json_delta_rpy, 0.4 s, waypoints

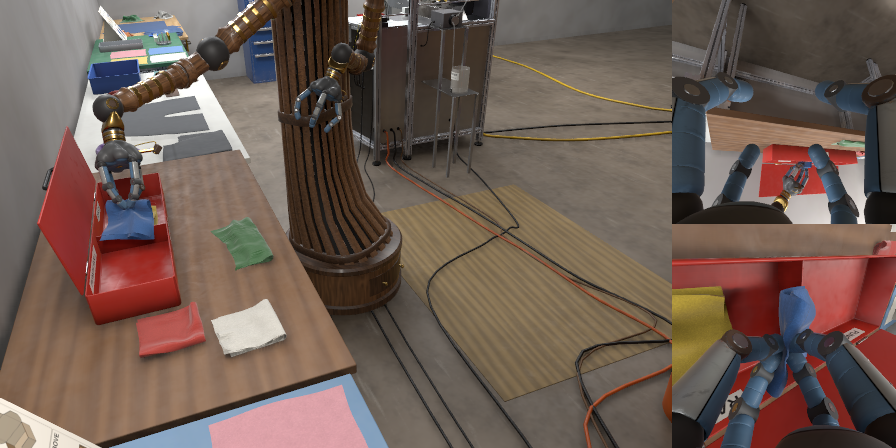R 0 -1069 956, 50 -36 -79, 3 -90 43, 4, tips 0 -12 178, 14 3 178, 2 12 178, -12 -3 178. L 55 -262 959, -13 -58 -81, 81 41 -42, 99, tips 0 60 179, 59 0 179, 0 -59 179, -60 0 179. Base. Camera 1195 -1753 1599, -50 70 -51, 83 56 -3

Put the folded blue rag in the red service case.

{"right": {"position": {"x": -24.8, "y": 23.9, "z": -22.4}, "rotation": {"roll": 1.2, "pitch": 1.4, "yaw": -0.5}, "grip": 0.00, "thumb": {"thumb_x": 0.0, "thumb_y": 10.4, "thumb_z": -5.6}, "index": {"index_x": -17.6, "index_y": -3.3, "index_z": -10.6}, "middle": {"middle_x": -2.1, "middle_y": -18.4, "middle_z": -11.2}, "ring": {"ring_x": 15.8, "ring_y": 3.7, "ring_z": -9.3}}, "left": {"position": {"x": 0.2, "y": -0.2, "z": -0.1}, "thumb": {"thumb_x": 0.0, "thumb_y": 0.3, "thumb_z": 0.0}, "index": {"index_x": 0.3, "index_y": 0.0, "index_z": 0.0}, "middle": {"middle_x": 0.0, "middle_y": -0.3, "middle_z": 0.0}, "ring": {"ring_x": -0.5, "ring_y": 0.0, "ring_z": 0.0}}}
